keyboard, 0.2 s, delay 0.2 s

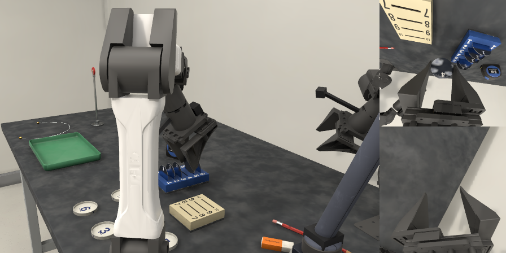R 363 326 921, -39 79 48, 24 -42 87, 75. L -3 341 781, 42 86 28, -54 -1 84, 50. Camera 1241, 0 31 95, 100 -1 0

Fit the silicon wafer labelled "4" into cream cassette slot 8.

L> d4 f10 s31 x1
